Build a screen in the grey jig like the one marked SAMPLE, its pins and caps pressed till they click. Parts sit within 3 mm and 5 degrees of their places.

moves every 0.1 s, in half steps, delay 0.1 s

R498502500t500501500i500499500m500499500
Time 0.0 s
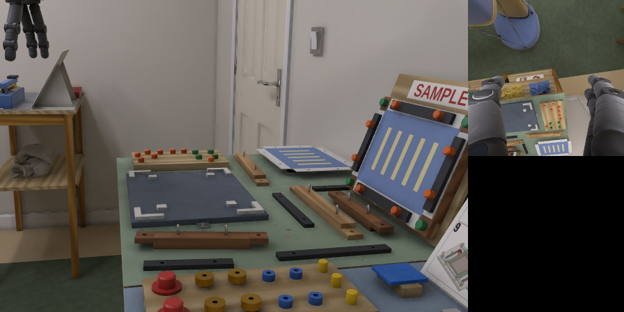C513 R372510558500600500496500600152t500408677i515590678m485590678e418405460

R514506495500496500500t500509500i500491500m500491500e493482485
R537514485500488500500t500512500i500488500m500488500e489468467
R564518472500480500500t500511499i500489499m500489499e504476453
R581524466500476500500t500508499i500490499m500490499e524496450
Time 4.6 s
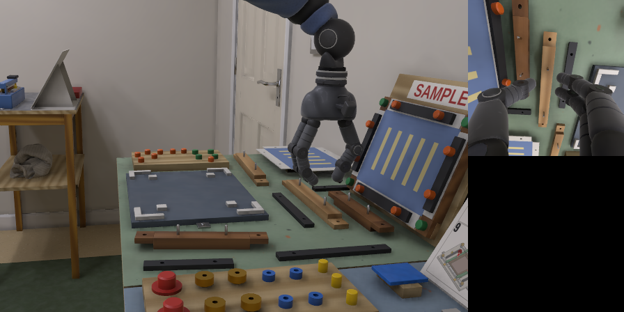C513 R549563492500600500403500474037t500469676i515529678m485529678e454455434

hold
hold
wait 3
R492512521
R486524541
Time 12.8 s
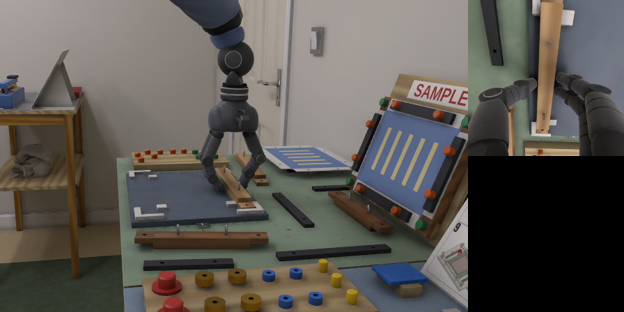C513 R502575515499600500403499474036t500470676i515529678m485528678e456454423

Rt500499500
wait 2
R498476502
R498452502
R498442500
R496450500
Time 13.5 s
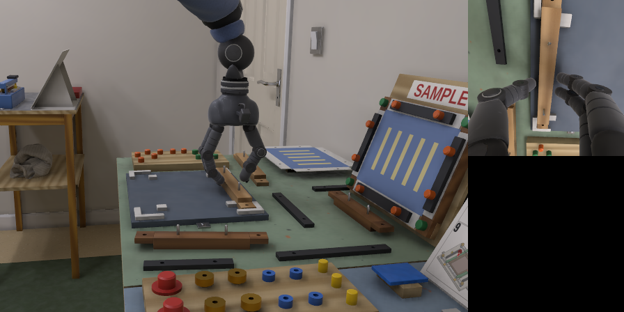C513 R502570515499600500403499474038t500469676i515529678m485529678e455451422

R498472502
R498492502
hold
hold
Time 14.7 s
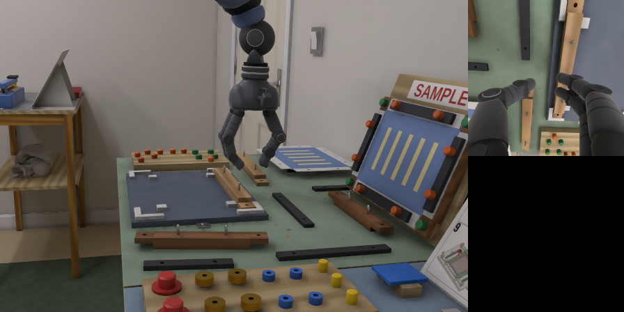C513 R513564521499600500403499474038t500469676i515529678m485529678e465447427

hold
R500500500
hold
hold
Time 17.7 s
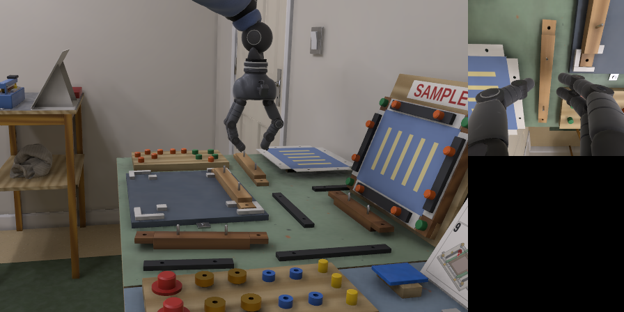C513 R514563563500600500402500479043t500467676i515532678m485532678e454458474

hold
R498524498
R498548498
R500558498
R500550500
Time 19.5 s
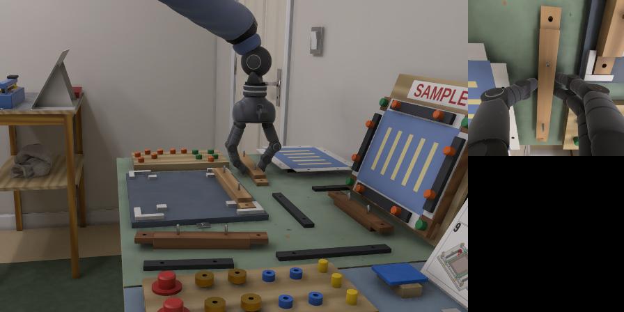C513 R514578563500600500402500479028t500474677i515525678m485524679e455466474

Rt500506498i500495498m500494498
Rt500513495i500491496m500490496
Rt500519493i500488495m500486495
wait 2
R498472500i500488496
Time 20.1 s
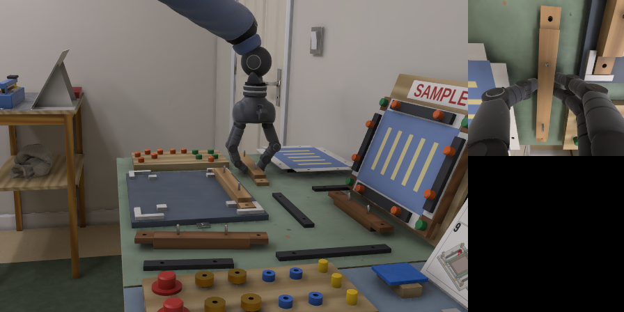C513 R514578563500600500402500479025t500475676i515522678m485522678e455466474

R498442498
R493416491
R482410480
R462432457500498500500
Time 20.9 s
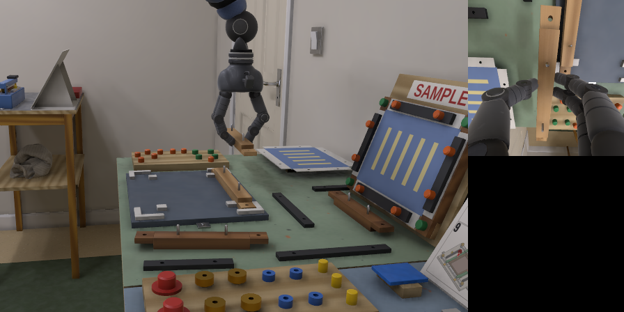C513 R503558550501600500402501479024t500475676i515522678m485522678e459445454

R428518416500498502500
R428518416
R428516418500498504500
R426518416498498504500
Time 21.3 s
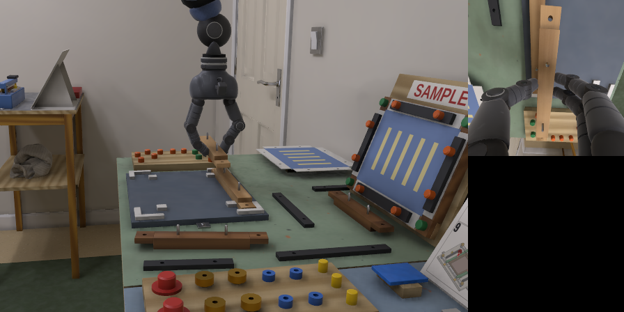C513 R489561533502600500403502477024t500475676i515522678m485522678e463441432

R426518416498498502500
R428518420498498502500e503496423
R430518420e501496426
R430518420498498502500e501500428
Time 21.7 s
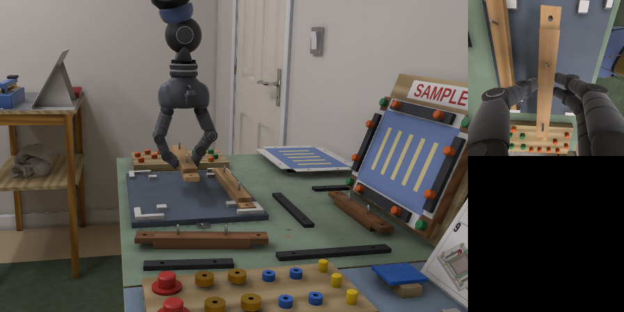C513 R474564515501600500403501476024t500475676i515522678m485522678e465440414

R433518424e500504432
R444522439e501508446
R460522457e503512462
R478514480e503508484
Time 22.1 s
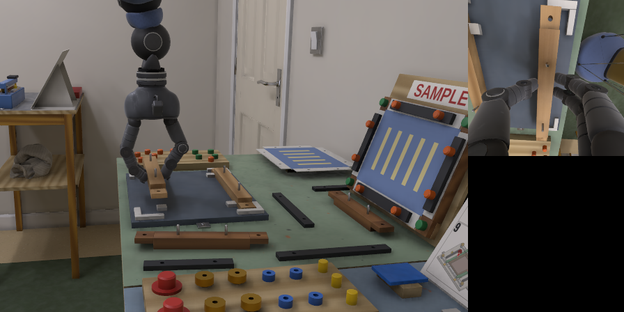C513 R460568499501600500403501475024t500475676i515522678m485522678e465441399

R491508495498498502500e501504494
hold
hold
hold
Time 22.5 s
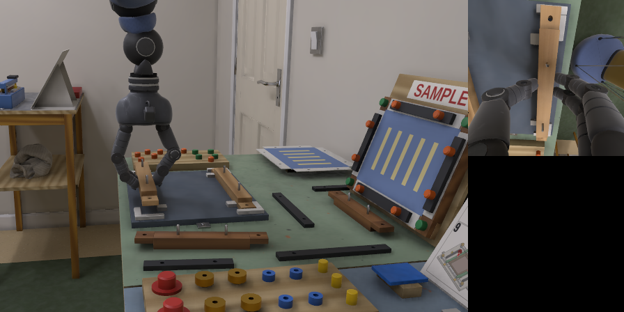C513 R458570496500600500403500474024t500475676i515522678m485522678e465442398

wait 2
R498500504
hold
R498502504
R498502502
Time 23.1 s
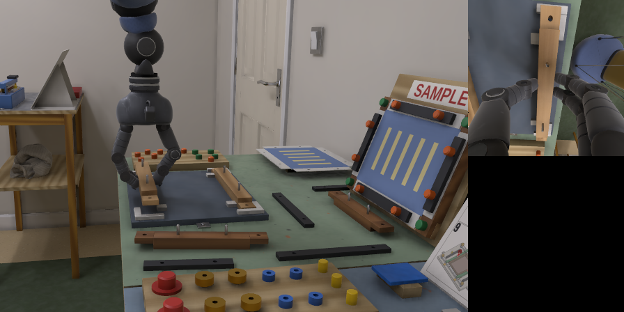C513 R458570496500600500403500474024t500475676i515522678m485522678e465442398

hold
hold
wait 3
R498510500502502502500
R498520500
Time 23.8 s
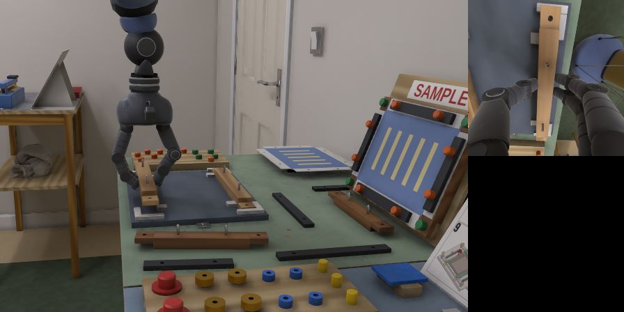C513 R458570496500600500403500474024t500475676i515522678m485522678e465442398

R498520496502500502500
R498512496
R500508498
R504504504
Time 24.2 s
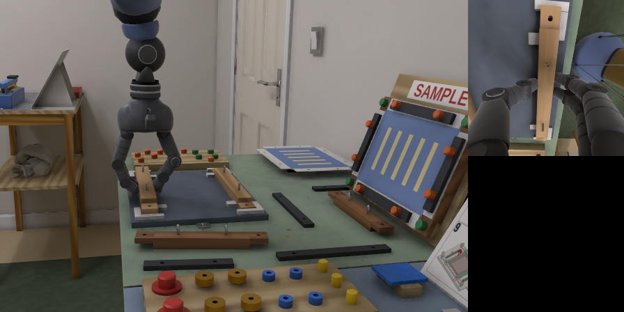C513 R458573495499600501403499475024t500475676i515522678m485522678e466445396

R503502510
R499502512
R495502511
R493502507
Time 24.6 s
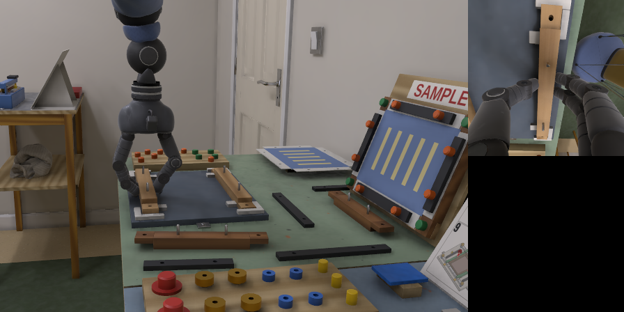C513 R458574496498600501403499475024t500476676i515523678m485523678e467446397

R490502503
R490502499
R494502497
R497502492
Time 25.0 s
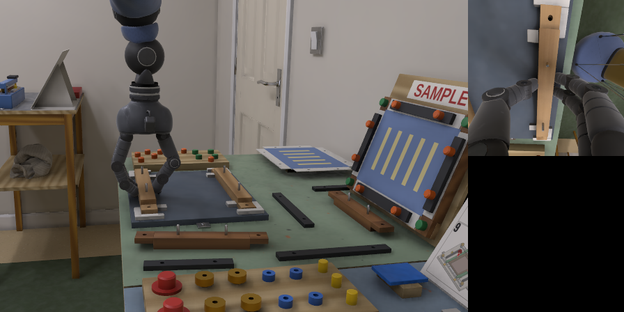C513 R457574496499600501403499475024t500475676i515522678m485522678e467446397

R501504494
R504504498
R506504501
R505502506
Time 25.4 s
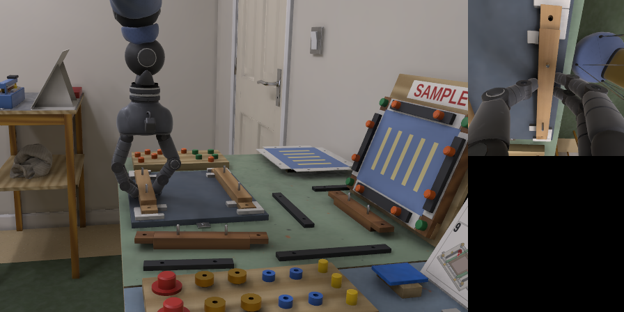C513 R458575496499600501403499475024t500475676i515522678m485522678e467446396

R500504504e499494506
R496504502m500485495e498496504
R494502503
hold
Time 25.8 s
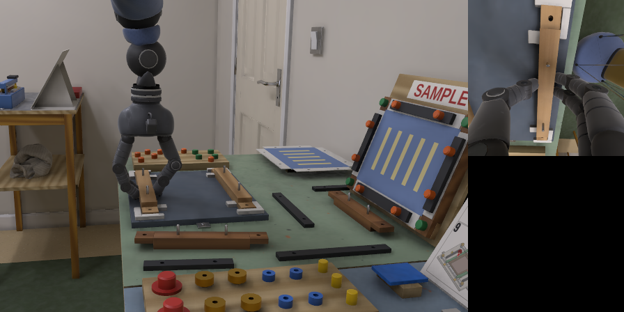C513 R458575496499600501403499475024t500476676i515523678m485523678e467446397

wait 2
Rt500508497i500494498m500492497
Rt500501500i500499500m500499500
Rt500499500i500501500m500502500
Rt500498500i500503500m500503500
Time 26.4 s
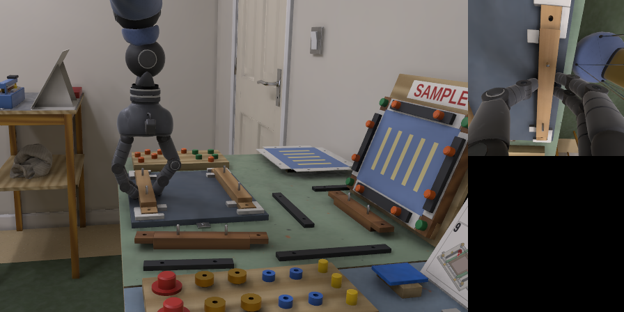C513 R457575496499600501403499475026t500475676i515523678m485523678e467446397

R498502500t500497500i500504500m500504500
Rt500493500i500507500m500508500
hold
Rm500504500
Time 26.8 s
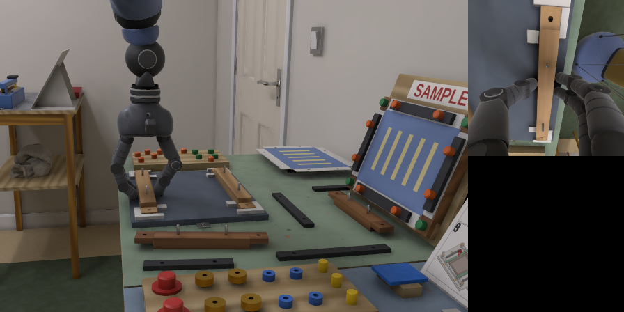C513 R457576496499600501403499475035t500471676i515528678m485528679e467446397

hold
hold
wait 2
R502476496500496500500
R509454487500490498500
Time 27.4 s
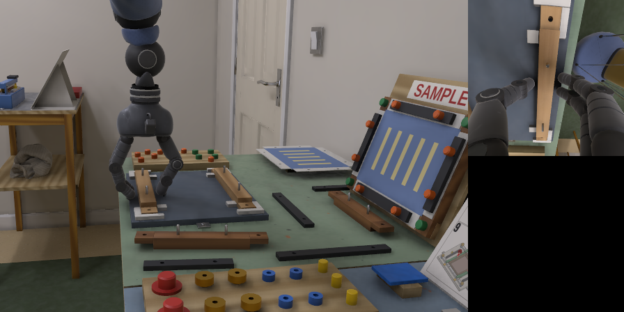C513 R457576496499600501403499475043t500467676i515532678m485532679e467446397

R518454472500478498500
R524472458498468500500
R530488451498462500500e486480455
R532496451500462500500e486484455
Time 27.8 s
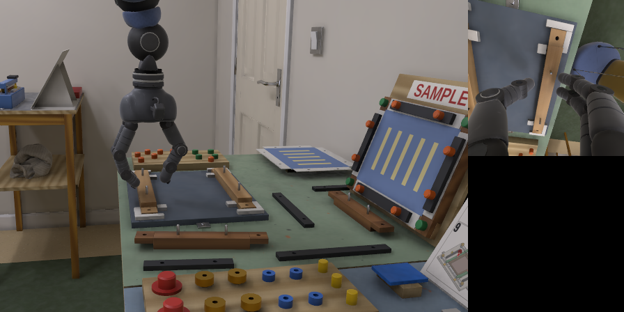C513 R461567490499600501408500461043t500467676i515532678m485532679e464440390

R532498453500462500500e486484459
R530500451498462500500
R528500453500462500500
R530500453500462498500
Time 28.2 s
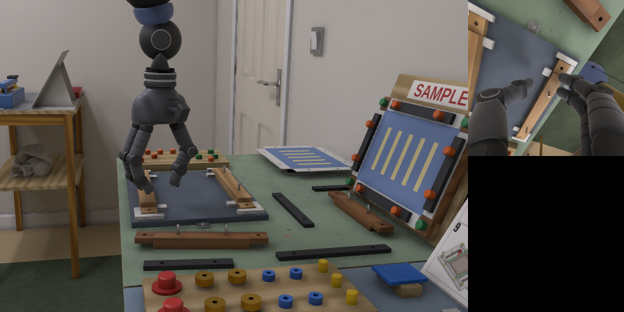C513 R468566479499600500423499436043t500467676i515532678m485532679e461436381

R532498451500462498500
R530500451498462500500
R530500451498462500500e485490467
R530500451500464498500e481484468
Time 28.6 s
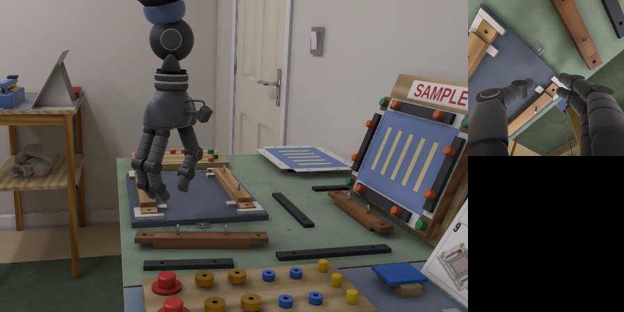C513 R475566468499600500445500417043t500467676i515532678m485532679e458435372

R532498451500462498500e481484466
R530498453500462498500
R530500451500462500500
R530500451498464500500
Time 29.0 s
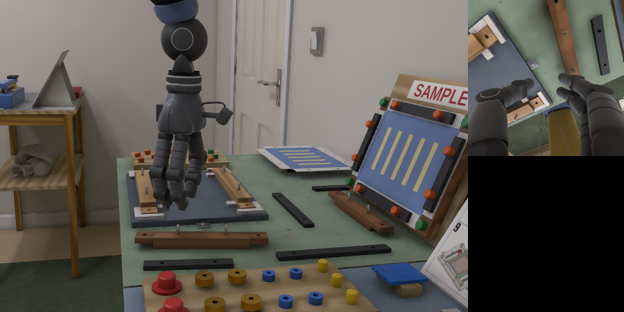C513 R482566458500600500471500404043t500467676i515532678m485532679e454432364

R530500453500464498500
R528502455500464498500
R521508464500470500500
R516512474498480500500
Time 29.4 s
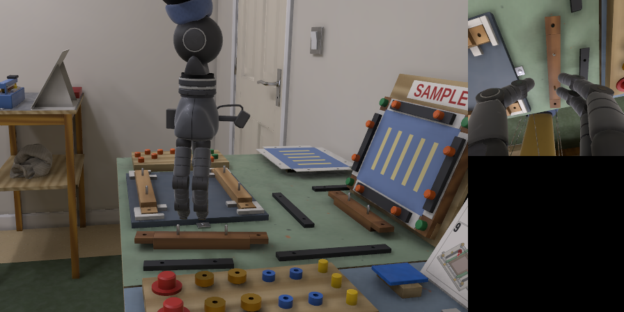C513 R489566447500600500498500400043t500467676i515532678m485532679e451432357

R509510487498490498500
R502502498500496498500
hold
hold
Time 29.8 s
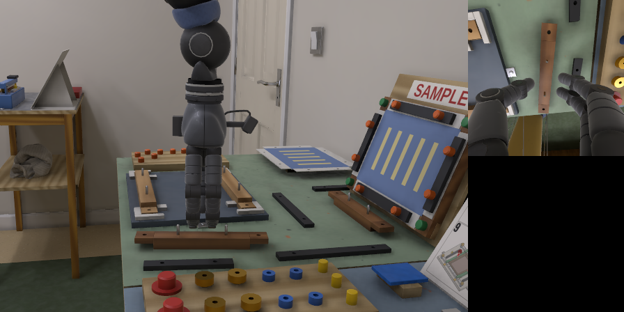C513 R491568443500600500508500400043t500467676i515532678m485532679e450432356

hold
hold
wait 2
R496520504
R496538504e513518509
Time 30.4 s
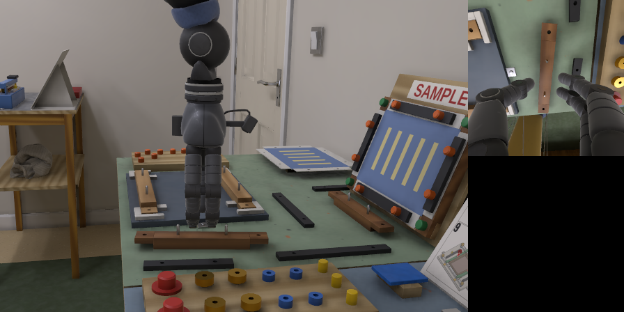C513 R491568443500600500508500400043t500467676i515532678m485532679e450432356

R498544502500502500500
R498538502
R496530502500500500500
R498522502
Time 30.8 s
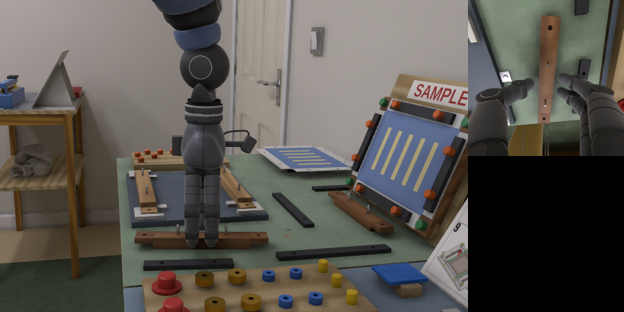C513 R491577443500600500507500400043t500467676i515532678m485532679e453437357

R498512502
hold
hold
Rt500505500i500495500m500494500
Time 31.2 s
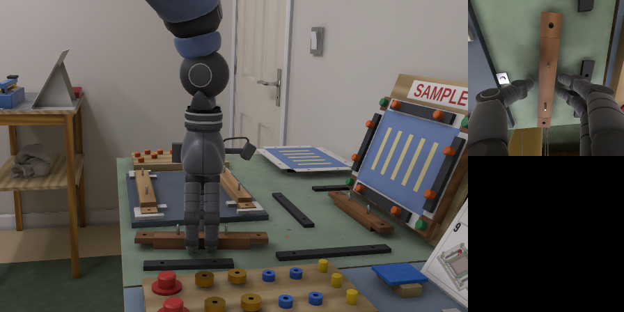C513 R491579443500600500507500400043t500467676i515532678m485532678e454438358

hold
Rt500505500i500495500m500494500
Rt500505500i500495500m500494500
Rt500505500i500495500m500494500
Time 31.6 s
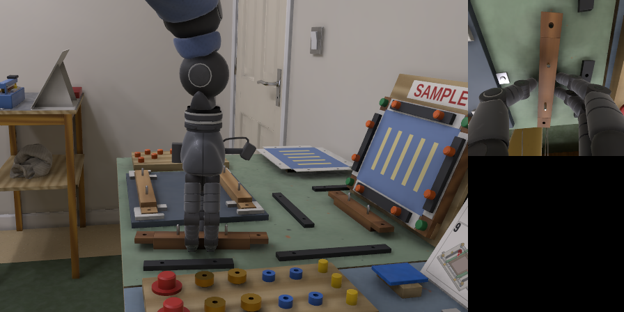C513 R491579443500600500507500400032t500472676i515527678m485526678e454438358

Rt500505500i500495500m500494499
Rt500501500i500499500m500498499
Rt500506498i500496499m500494498
Rt500513495i500491496m500489496
Rt500518493i500487495m500485495
hold
Ri500487496
hold
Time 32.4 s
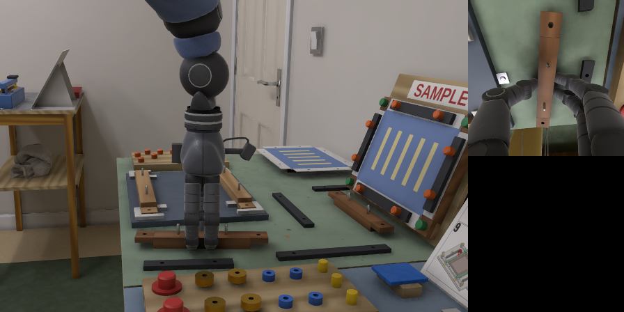C513 R491579443500600500507500400025t500476676i515523677m485522678e454438357

hold
R497474512500498500500
R497452528500496500500
R494454561500490500500e504468546
R488474591498484500500e519478577
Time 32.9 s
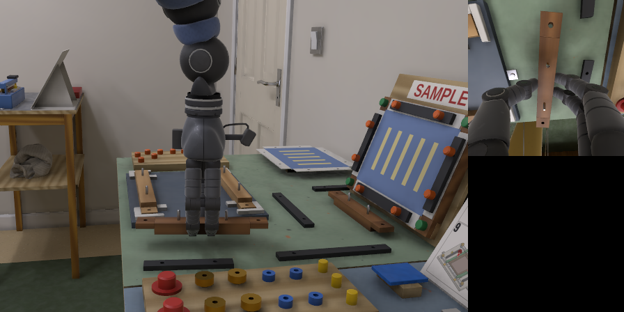C513 R491572448500600500509500400025t500476676i515523678m485522678e453435359

R488488608498482500500e524486592
R488494606500484500500
R490500587502486500500
R492508561502490500500
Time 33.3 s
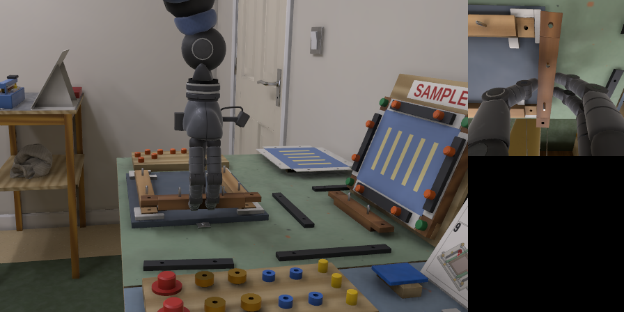C513 R489569469500600500522500402025t500476676i515523678m485522678e458432377

R495508533500494500500
R497504512
hold
hold
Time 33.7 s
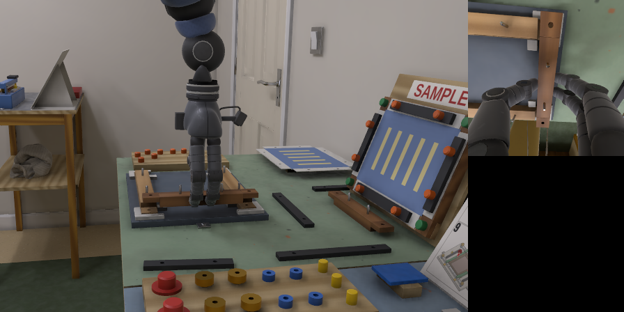C513 R488571475500600499526499403025t500476676i515523678m485522678e460433384

hold
hold
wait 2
R496504502
R496510504
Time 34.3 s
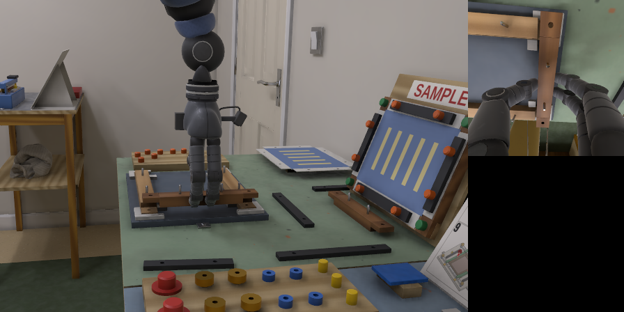C513 R488571475500600500526500403025t500476676i515523678m485522678e460433384

R501512508
R503512510
R499508510
R495504509
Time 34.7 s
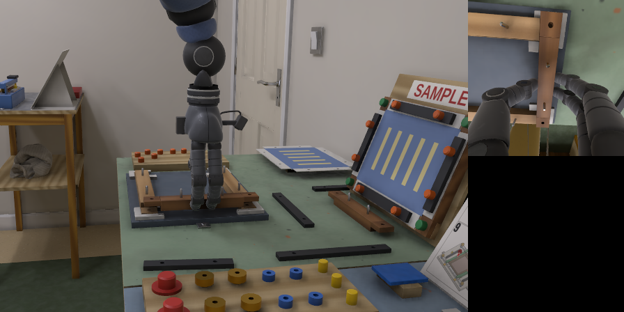C513 R488573476500600500526500403025t500476676i515523678m485522678e461435386

R491502507
R488502503
R490502497
R491504493
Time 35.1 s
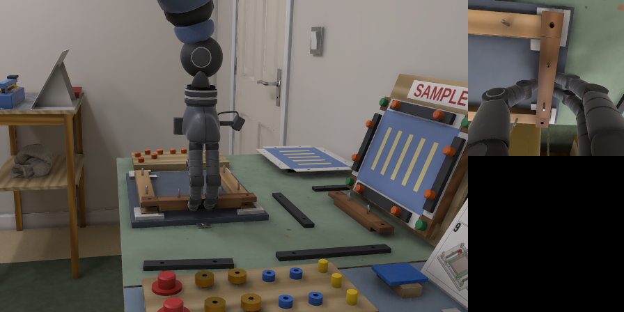C513 R487573477500600500525500403024t500476676i515523678m485522678e461435386

R499504492
R501504494
R506502497
R508502503
